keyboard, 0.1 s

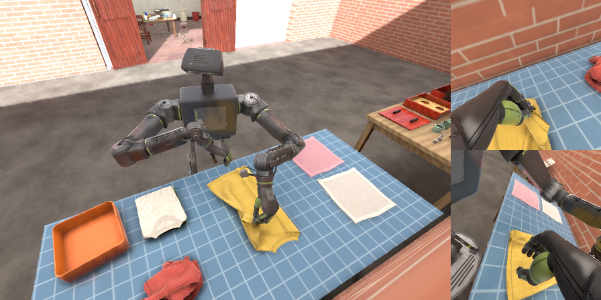R -23 708 693, 0 100 0, 100 0 10, 30, tips 15 25 124, 21 70 125, 4 70 125, -12 70 122, -28 72 109. L 118 724 394, -34 92 -18, -48 0 88, 0, tips 13 -42 124, 22 -49 125, 2 -49 126, -12 -46 122, -27 -49 109. Base. Camera 1607, 0 68 74, 100 0 0

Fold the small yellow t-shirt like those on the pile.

R> x1 L> d5 f2 w2 k1 q1 j1
